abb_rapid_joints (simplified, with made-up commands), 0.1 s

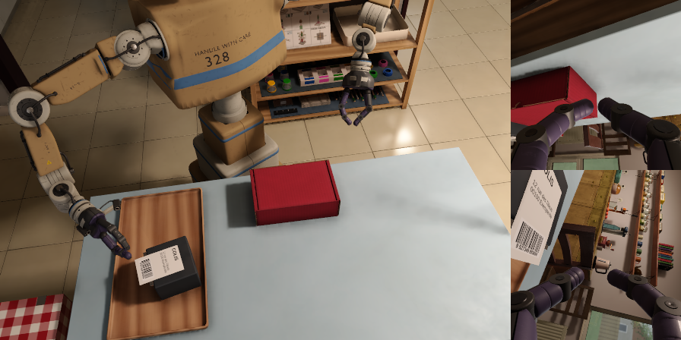R joints 40 90 -104 88 59 16 81, 412 -544 161, 96 27 -12, 8 18 98, 22, tips 0 -20 146, 0 19 146. L joints 99 63 -111 128 -34 -15 7, 406 203 136, 44 -50 -75, 75 66 0, 3, tips 0 10 146, 0 -10 146. Torso joints 492. Base. Camera 1058 -534 1054, -56 33 -76, 57 82 -7
T_ROB_R: MoveAbsJ [39.5,90.1,-104.4,88.4,59.4,16.5,80.9], v10, fine, tool0;
T_ROB_R: g_MoveTo 21.5;
T_ROB_R: Set_thumb [0.0,-19.5,146.2];
T_ROB_R: Set_index [0.0,18.6,146.3];
T_ROB_L: MoveAbsJ [98.7,63.3,-111.4,128.3,-34.4,-14.8,6.8], v10, fine, tool0;
T_ROB_L: g_MoveTo 3.4;
T_ROB_L: Set_thumb [0.0,10.2,145.9];
T_ROB_L: Set_index [0.0,-9.8,146.3];
Set_torso [491.8];
Set_base [0.0,0.0,0.0];

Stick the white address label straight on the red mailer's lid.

T_ROB_R: MoveAbsJ [37.4,82.9,-107.6,75.0,67.6,13.3,87.0], v600, fine, tool0;
T_ROB_R: g_MoveTo 21.9;
T_ROB_R: Set_thumb [0.0,-19.8,146.2];
T_ROB_R: Set_index [0.0,19.6,146.3];
T_ROB_L: MoveAbsJ [98.7,63.3,-111.3,128.4,-34.5,-14.8,6.9], v10, fine, tool0;
T_ROB_L: Set_thumb [0.0,10.4,146.0];
T_ROB_L: Set_index [0.0,-10.2,146.3];
